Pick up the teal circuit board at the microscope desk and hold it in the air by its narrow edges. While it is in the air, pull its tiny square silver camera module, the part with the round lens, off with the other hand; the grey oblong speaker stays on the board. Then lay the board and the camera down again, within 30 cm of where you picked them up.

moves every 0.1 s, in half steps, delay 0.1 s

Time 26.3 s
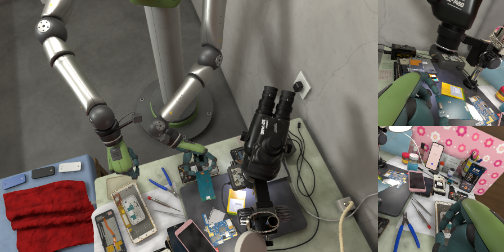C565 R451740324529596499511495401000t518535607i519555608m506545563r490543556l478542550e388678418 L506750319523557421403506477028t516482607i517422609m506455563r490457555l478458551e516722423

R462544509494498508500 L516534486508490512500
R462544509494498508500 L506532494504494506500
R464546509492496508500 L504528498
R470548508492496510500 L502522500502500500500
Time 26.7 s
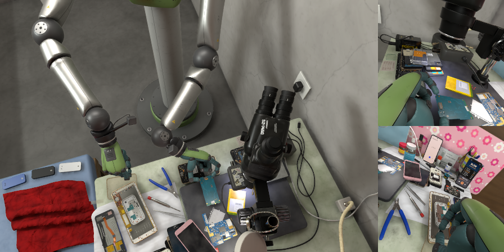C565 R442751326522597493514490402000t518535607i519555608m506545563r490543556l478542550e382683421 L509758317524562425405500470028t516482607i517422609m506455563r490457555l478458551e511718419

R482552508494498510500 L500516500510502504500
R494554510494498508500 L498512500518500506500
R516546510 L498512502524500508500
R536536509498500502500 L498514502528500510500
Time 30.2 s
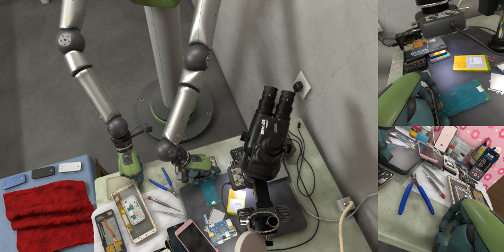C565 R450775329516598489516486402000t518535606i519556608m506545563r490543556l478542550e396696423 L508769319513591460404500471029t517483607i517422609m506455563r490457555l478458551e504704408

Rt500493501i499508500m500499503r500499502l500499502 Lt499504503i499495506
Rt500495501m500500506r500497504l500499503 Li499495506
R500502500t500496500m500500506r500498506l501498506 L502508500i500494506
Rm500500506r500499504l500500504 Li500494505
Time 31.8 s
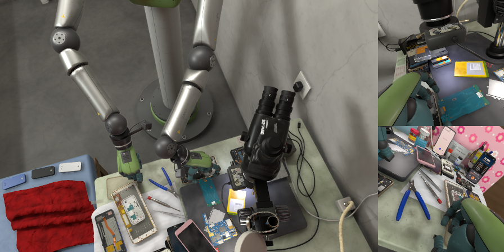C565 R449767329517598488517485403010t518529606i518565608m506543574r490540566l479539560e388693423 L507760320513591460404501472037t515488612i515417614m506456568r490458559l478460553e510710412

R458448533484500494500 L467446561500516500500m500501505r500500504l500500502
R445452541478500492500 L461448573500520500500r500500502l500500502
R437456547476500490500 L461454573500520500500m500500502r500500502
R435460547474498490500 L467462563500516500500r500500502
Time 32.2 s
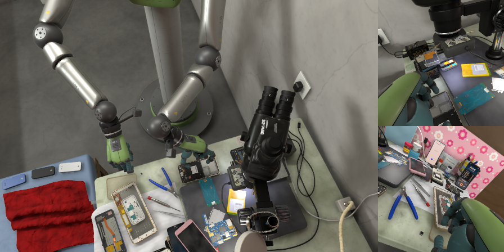C565 R441758335520595478516474405010t518529606i518565608m506544574r490540566l479539560e373695431 L501750331508591458402500482036t515488612i515418613m506457573r490459564l478460557e515719420

R439464545476498490500e425524577 L475472546500512500500r500500502l501500501e514516520
R451474537480500492500e447518563 L486488522l501500501
R464480525486500494500e465514549 Lr500501501
R480490512 Ll500501501
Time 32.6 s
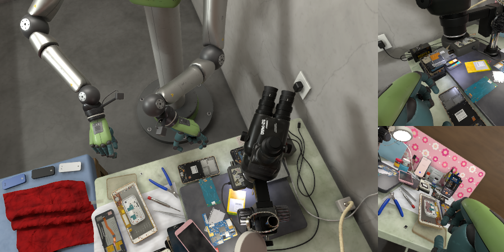C565 R427748344526588460514456411010t518529606i518565608m506543574r490540566l479539560e356700448 L496744341504590457400500491036t515488612i515418613m506456574r490459566l479460559e518724425

hold
R502502500500500500500
hold
hold
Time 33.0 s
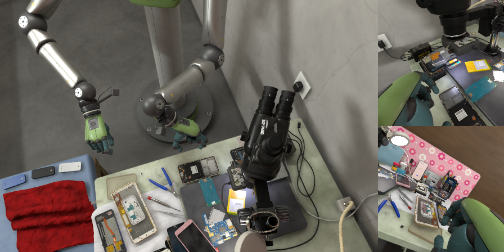C565 R426748345527587458514454412010t518529606i518565608m506543574r490540566l479539560e355701449 L496744341504590458400500491036t515488612i515418613m506456574r490460566l478461560e518723425

hold
hold
hold
hold
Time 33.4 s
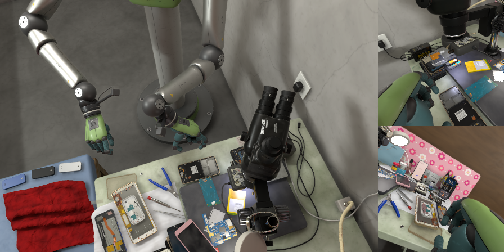C565 R426748345527587458513454412010t518529606i518565608m506543574r490540566l479539560e355701449 L496744341504590458400500491036t515488612i515418613m506456574r490460566l478461560e518723425

hold
hold
hold
hold
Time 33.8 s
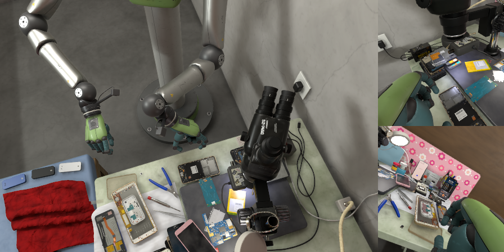C565 R426748345527587459513454412010t518529606i518565608m506543574r490540566l479539560e355701449 L496744341504590458400500491036t515488612i515418613m506456574r490460566l478461560e518723425

done
